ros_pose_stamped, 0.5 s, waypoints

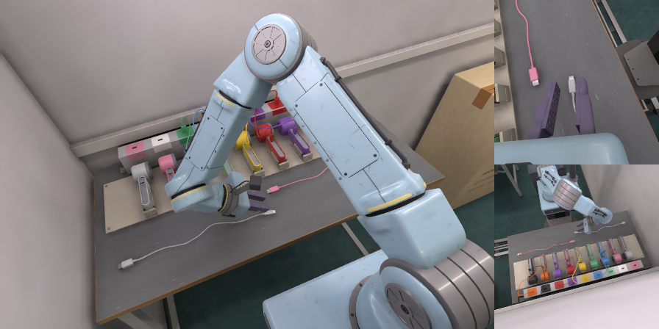R 380 126 67, -13 -80 -59, -99 16 0, 22. Base. Camera 18 260 640, 65 -19 -73, -36 -93 -8
pose: {position: {x: 0.3799, y: 0.1262, z: 0.0672}, orientation: {x: 0.576, y: -0.680, z: 0.294, w: 0.346}}
gripper: {position: 0.0218}
base: {forward: 0.0000, left: 0.0000, turn_left: 0.000}

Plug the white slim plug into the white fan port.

pose: {position: {x: 0.3769, y: 0.1233, z: 0.0423}, orientation: {x: 0.578, y: -0.674, z: 0.299, w: 0.348}}
base: {forward: 0.0000, left: -0.0001, turn_left: 0.000}
